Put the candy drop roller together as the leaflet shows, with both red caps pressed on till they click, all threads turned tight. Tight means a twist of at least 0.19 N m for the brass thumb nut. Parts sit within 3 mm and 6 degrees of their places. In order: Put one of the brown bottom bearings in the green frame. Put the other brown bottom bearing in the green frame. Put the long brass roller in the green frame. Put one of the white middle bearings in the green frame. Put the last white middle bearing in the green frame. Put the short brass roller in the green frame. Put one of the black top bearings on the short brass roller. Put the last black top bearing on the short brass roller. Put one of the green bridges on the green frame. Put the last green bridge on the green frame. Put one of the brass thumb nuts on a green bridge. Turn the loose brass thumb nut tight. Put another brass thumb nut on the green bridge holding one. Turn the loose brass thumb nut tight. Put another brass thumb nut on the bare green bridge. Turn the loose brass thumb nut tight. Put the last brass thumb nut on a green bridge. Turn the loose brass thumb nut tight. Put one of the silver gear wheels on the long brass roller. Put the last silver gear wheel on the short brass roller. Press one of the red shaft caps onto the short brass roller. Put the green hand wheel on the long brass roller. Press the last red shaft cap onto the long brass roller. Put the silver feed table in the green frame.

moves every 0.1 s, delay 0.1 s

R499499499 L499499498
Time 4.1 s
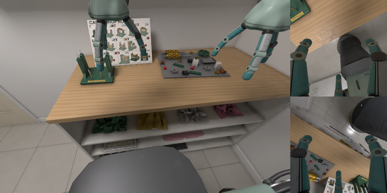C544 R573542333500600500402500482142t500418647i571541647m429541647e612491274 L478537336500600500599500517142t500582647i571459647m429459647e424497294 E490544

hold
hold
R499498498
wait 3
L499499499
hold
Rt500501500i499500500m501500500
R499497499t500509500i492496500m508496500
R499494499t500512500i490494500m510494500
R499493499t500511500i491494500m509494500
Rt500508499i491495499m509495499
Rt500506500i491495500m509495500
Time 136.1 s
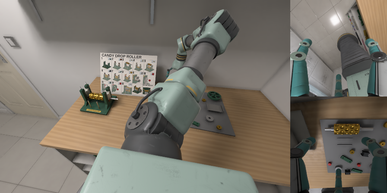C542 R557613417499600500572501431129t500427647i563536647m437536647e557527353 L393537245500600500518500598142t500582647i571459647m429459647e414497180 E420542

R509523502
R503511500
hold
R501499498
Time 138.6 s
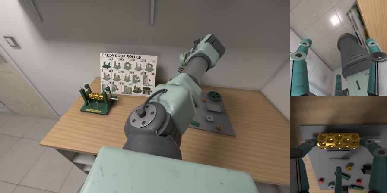C542 R561633419500600501572500431111t500435646i557534646m448530647e557539357 L393537245500600500518500598142t500582647i571459647m429459647e414497180 E420542

Rm510494500
R500499498m511494500
Rm510494500
R500499498500500500500m511494500
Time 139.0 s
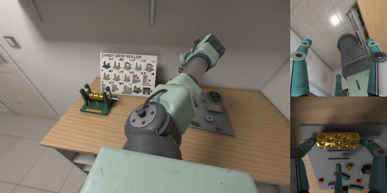C542 R561633419500600500572500431107t500429647i558533646m460523647e557539357 L393537245500600500518500598142t500582647i571459647m429459647e414497180 E420542

Ri499500500m511494500
Rm511494500
Rm511494500
Rt500511500i494497501m504498498
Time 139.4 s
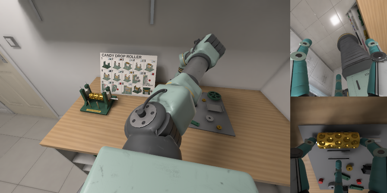C542 R561633419500600500572500431098t500429646i559533646m473516647e557539357 L393537245500600500518500598142t500582647i571459647m429459647e414497180 E420542

Rt500514501i490495502m504498498
hold
Rt500512500i488492501m504497499
hold
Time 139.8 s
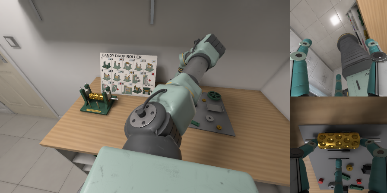C542 R561633419500600501572500431089t500436647i558535647m477513645e557539357 L393537245500600500518500598142t500582647i571459647m429459647e414497180 E420542

Rt500509500i488490501
Rt500510500i488491501m503499499
Rt500511501i487490501m503499499
Rt500512501i486490501m504498499
Rt500513501i484489501m504498499
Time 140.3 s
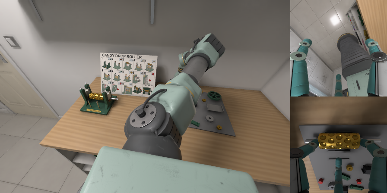C542 R561633419501600501572500431084t500438646i556535646m481511644e557538357 L393537245500600500518500598142t500582647i571459647m429459647e414497180 E420542

Rt500514500i484488501m504498498
Rt500515500i483487501m503498498
Ri482486501m503498498
Rt500516500i480485501m503498499
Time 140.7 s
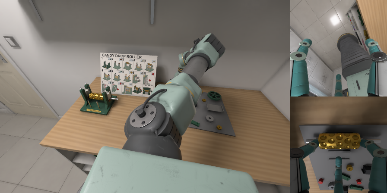C542 R561633419501600501572500431079t500439646i555535646m486508642e557538357 L393537245500600500518500598142t500582647i571459647m429459647e414497180 E420542

Rt500517499i479484500m503498498
Rt500518500i478483500m504498499
R502499497t500519499i477482499m503498498
R503495497t500520499i476481499m503498498
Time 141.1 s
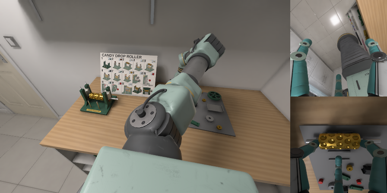C542 R561633419501600501573500431076t500439646i555535646m490506640e557538357 L393537245500600500518500598142t500582647i571459647m429459647e414497180 E420542

R503491497t500521499i475480499m503498498
R503487497t500522499i474479498m503498498
R502483497t500523499i474477498m503498499
R501480497t500524499i475475498m503498499
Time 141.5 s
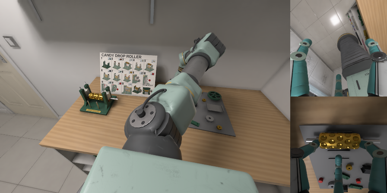C542 R561632418500600500573499431072t500440646i552537646m493504638e557538356 L393537245500600500518500598142t500582647i571459647m429459647e414497179 E420542

R501477497t500524498i475472497m503498498
R498477498t500521495i474482492m508496497
R501472500t500520495i479491492m508496497e500488496
R501469501t500498502i501505503m483510510e500486496
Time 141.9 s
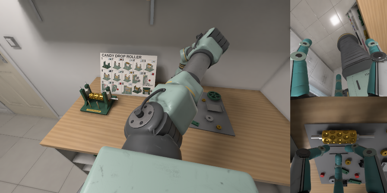C542 R561624419500600500572500431022t500469643i522510642m498501636e558534356 L393537245500600500517500598142t500582647i571459647m429459647e414497180 E420542

R501476499t500499504i505504506e501490497
Ri505503506
Rt500507501
Rt500505501i497498501
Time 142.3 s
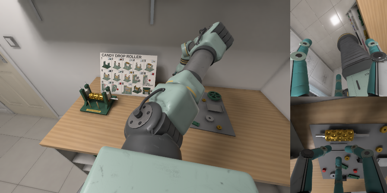C542 R561618418500600500572500431035t500471646i523513646m482511646e558530354 L393537245500600500518500598142t500582647i571459647m429459647e414497180 E420542

Rt500505500
Rt500508497i489493495m511494495
Rt500501500i499499500m500500501
Rm498501501
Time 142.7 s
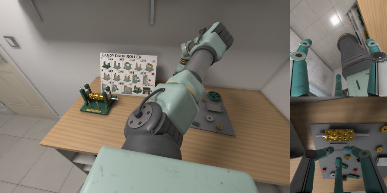C542 R561618418500600500572500431022t500480645i516509645m485509645e558530354 L393537245500600500518500598142t500582647i571459647m429459647e414497180 E420542

hold
hold
R501499498i501501500
R501506498t500491500i508505500m492504500
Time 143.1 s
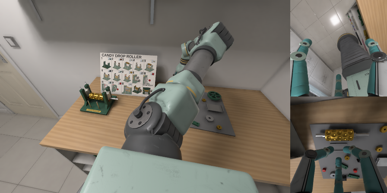C542 R561618418500600500572500431029t500477647i520511647m480511647e558530354 L393537245500600500518500598142t500582647i571459647m429459647e414497180 E420542

R501512498t500483500i515509500m485509500
R501512499t500476500i521512500m479512500
R501507499t500474500i524514500m476514500
Rt500474500i524514500m476514500
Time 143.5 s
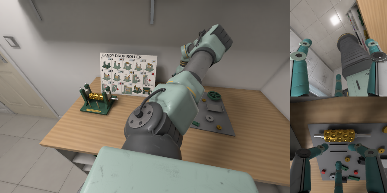C542 R561621418500600500572500431076t500453647i539523647m461523647e558532354 L393537245500600500518500598142t500582647i571459647m429459647e414497180 E420542

Rt500473499i524514499m476514499
hold
Rm491505499
Rt500497500i503502500
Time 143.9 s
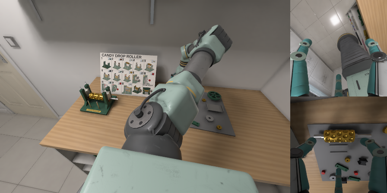C542 R561621418500600500572500431127t500427646i561535647m439535647e558532354 L393537245500600500518500598142t500582647i571459647m429459647e414497180 E420542

hold
Rt500501500
hold
Rt500501500
hold
R501503498
R502511498
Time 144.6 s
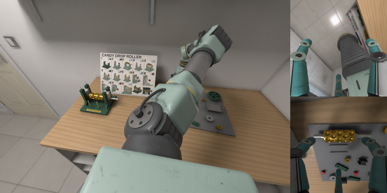C542 R561621418500600500572500431130t500427646i563537647m437536646e558532354 L393537245500600500518500598142t500582647i571459647m429459647e414497180 E420542

R503519497
R502523498
R501522498
R500521499
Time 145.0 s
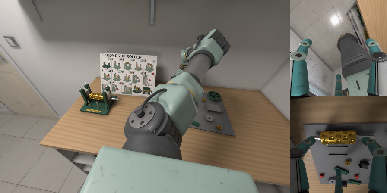C542 R562627418500600500572500431130t500427646i563537647m437536646e558535355 L393537245500600500518500598142t500582647i571459647m429459647e414497180 E420542

R501516498
hold
hold
hold
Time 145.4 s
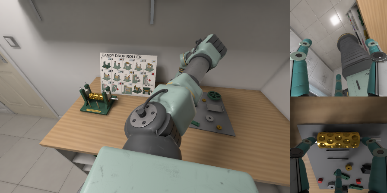C542 R562633418500600500572500430130t500427646i563537647m437536646e558539356 L393537245500600500518500598142t500582647i571459647m429459647e414497180 E420542

Rt500509500i493496500m508496500
Rt500512500i490494500m511494500
Rt500511500i490494500m511494500
Rt500502500i495497500m511494500
Rt500495500i501500500m511494500
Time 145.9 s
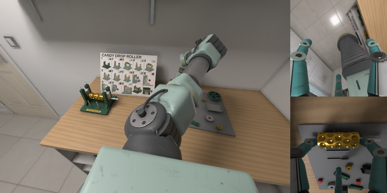C542 R562633418500600501572500431114t500434646i558533646m447531646e558539356 L393537245500600500518500598142t500582647i571459647m429459647e414497180 E420542

Rm511494500
Rm510494500
Rm510494500
Rm510494500
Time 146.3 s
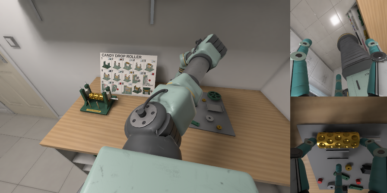C542 R562633418500600500572500431108t500430646i559533646m459524646e558539356 L393537245500600500518500598142t500582647i571459647m429459647e414497180 E420542

Rm510494500
Rm510494500
Rm510494500
Rt500502500i498499500
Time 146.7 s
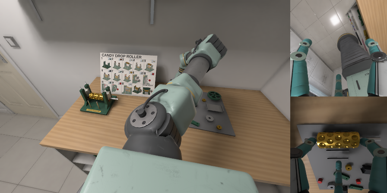C542 R562633418500600500572500431098t500429646i559534646m472516647e558539356 L393537245500600500518500598142t500582647i571459647m429459647e414497180 E420542

Rt500515501i490495502m504497498
Rt500514501
hold
Rt500512500i488492501m503498499
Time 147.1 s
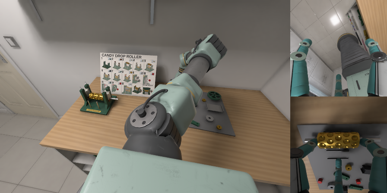C542 R562633418500600501572500431089t500435647i558534647m478513645e558539356 L393537245500600500518500598142t500582647i571459647m429459647e414497180 E420542

Rt500511500
hold
R501500497500500501500
R502500497t500511501i488491501m502499500
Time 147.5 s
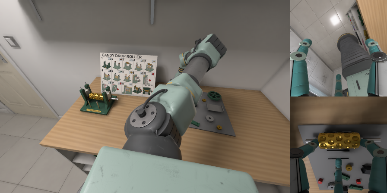C542 R562633418501600501572500431084t500438646i556534646m480511644e558538356 L393537245500600500518500598142t500582647i571459647m429459647e414497180 E420542

Rt500512500i487491501m503499499
Rt500513501i485489501m504498499
Rt500515500i484489501m504498498
Ri483488500m504498498
Rt500516500i482487500m504498498
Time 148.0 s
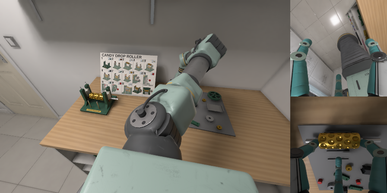C542 R562633418501600501573500431081t500438646i555534646m484509643e558538356 L393537245500600500518500598142t500582647i571459647m429459647e414497180 E420542

Rt500517500i481485500m503498498
Rt500518500m503498499
Rt500519500i479484500m503498499
Rt500520500i478483500m503498499
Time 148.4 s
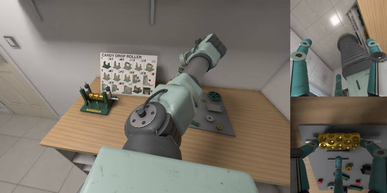C542 R562633418501600501573500431077t500439646i555535646m489507641e558539356 L393537245500600500518500598142t500582647i571459647m429459647e414497180 E420542

Rt500521499i477482499m504498498
R502497496t500522499i476481499
R502493496t500523499i475479499m503498498
R502489496i474478498m503498498
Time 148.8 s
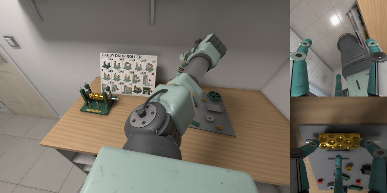C542 R562632418501600501573500431074t500439646i554535646m492505639e558538356 L393537245500600500518500598142t500582647i571459647m429459647e414497180 E420542

R502485496t500524498i473477498m503498498
R502482497t500525498i473476497m503498498
R501479497t500526498i473473497
R501474498i475469496m503498498
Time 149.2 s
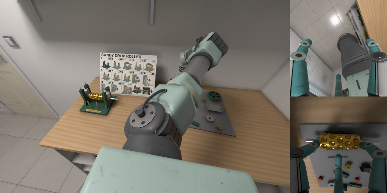C542 R561630417500600499572500431069t500441646i549538646m495503637e558537355 L393537245500600500518500598142t500582647i571459647m429459647e414497179 E420542

R501468499t500527497i475467495
R501459499t500528497i475465495m503498498
R501457499
R501463498
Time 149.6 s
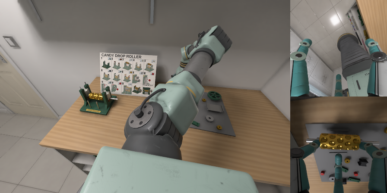C542 R561622417500600500572500431067t500441646i549538647m498501635e558532354 L393537245500600500518500598142t500582647i571459647m429459647e414497179 E420542

hold
R501487498i475464495
hold
hold
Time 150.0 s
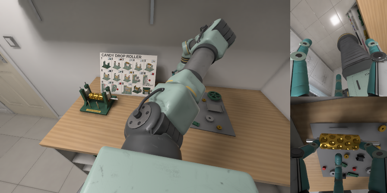C542 R562615417500600500572500431066t500441646i549538647m499500635e558527352 L393537245500600500518500598142t500582647i571459647m429459647e414497179 E420542

Ri476463495
B500501500
B503509500
B507523500
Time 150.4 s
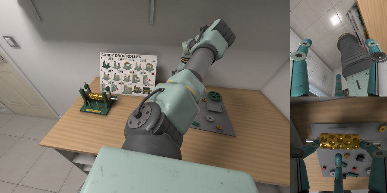C542 R562616417500600499572500431067t500441646i551537647m499500635e558527352 L393537245500600500518500598142t500582647i571459647m429459647e414497179 E420542

B511537500
Rt499529497i475463494 B512541500
B510535500
R500493497 B506521500
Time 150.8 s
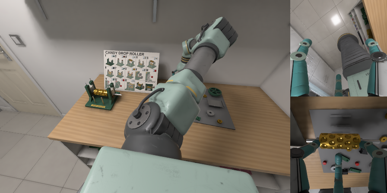C542 R561615416500600500572500431067t500441646i552537647m499500635e559526353 L392537243500600500517500598142t500582647i571459647m429459647e415498179 E420542

hold
hold
Rt499529497i476463495
hold
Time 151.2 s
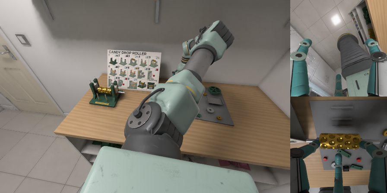C542 R562616418500600499572500431067t500441646i552537647m499500635e558529353 L394537246500600500518500598142t500582647i571459647m429459647e414497181 E420542

hold
hold
hold
R501495499502500499500
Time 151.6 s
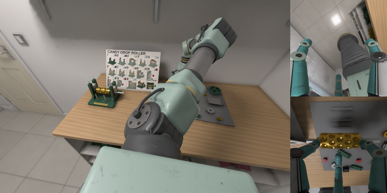C542 R561615417500600500572500431067t500441646i554536647m499500635e558527352 L392537244501600500517499598142t500582647i571459647m429459647e414498179 E420542

hold
hold
Rt499529497i475463494
hold
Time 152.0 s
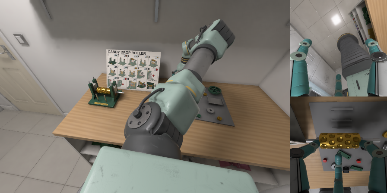C542 R562616418500600500572500431067t500441646i554536647m499500635e557528352 L393537245500600500518500598142t500582647i571459647m429459647e414497179 E420542

R499491495 L500499494
R497483496
R494473497
R481463497
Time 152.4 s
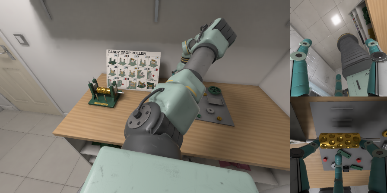C542 R561614417500600500572500431068t500441646i554535647m499500635e558527352 L393537245500600500517500598142t500582647i571459647m429459647e414497179 E420542

R464459495502499500500
R446464492
R436470489502498499500
R431477488
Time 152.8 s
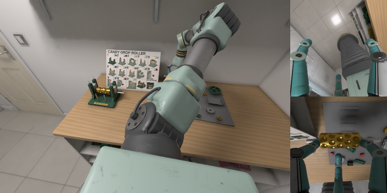C542 R549604416500600500573500431068t500441646i555535647m499500635e554518350 L393537245500600500518500598142t500582647i571459647m429459647e414497179 E420542

R430480489502498499500
R430482490e476486507
R431482490502498500500e475489509
R431482489e473492511
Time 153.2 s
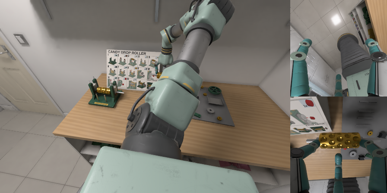C542 R524599413502600501574499433068t500441646i555535647m499500635e546509351 L393537245500600500518500598142t500582647i571459647m429459647e414497180 E420542

R431481489502498500500e469491511
R430481489e466492512
R429481488502498500500e465493512
R429481489e462495513
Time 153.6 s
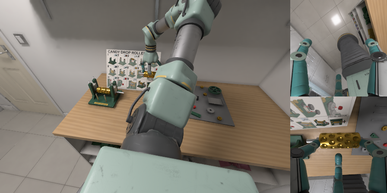C542 R505595410502600501575499434068t500441646i555535647m499500635e538506353 L393537245500600500518500598142t500582647i571459647m429459647e414497179 E420542

R430481489502498501500e460496513
R430481489502498501500e458498512
R430481489502498500500e455500512
R430481489502498500500e452500511
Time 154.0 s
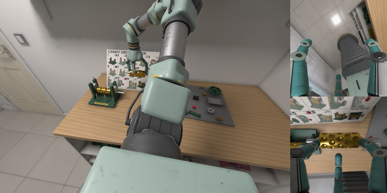C542 R482591407502600502576500436068t500441646i555535647m499500635e527505357 L394537245500600500518500598142t500582647i571459647m429459647e415497179 E420542

R430481489e449501510
R430481488502498501500e447501508
R430481488e444501505
R430481488502498500500e440501501
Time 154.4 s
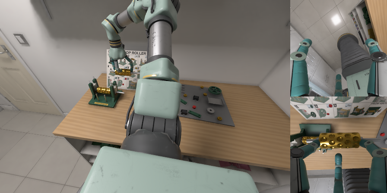C542 R459587404503600502578499437068t500441646i555535647m499500635e512505360 L394537245500600500517500598142t500582647i571459647m429459647e415497179 E420542

R430481489e436502497
R431487488502498500500e434506496
R434496489502498501500e435510494
R449508490502498501500e448514497
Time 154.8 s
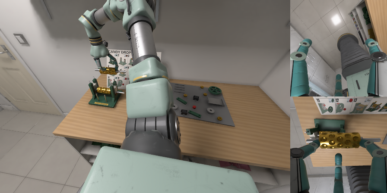C542 R437584402503600503579499438068t500441646i555535647m499500635e494505359 L394537245500600500518500598142t500582647i571459647m429459647e415497179 E420542

R468518493e464516500
R486517496e481514503
Re490508502
hold
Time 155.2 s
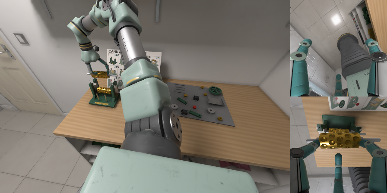C542 R426590400503600503580499439068t500441646i555535647m499500635e482509359 L394537245501600500518500598142t500582647i571459647m429459647e416497179 E420542

hold
R502493497
hold
hold
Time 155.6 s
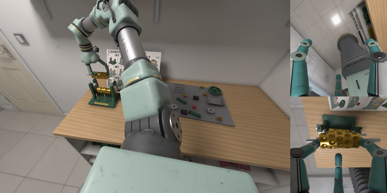C542 R426591400502600503579500439068t500441646i555535647m499500635e481510359 L394537245500600500518500598142t500582647i571459647m429459647e415497179 E420542

hold
L502499498
hold
hold
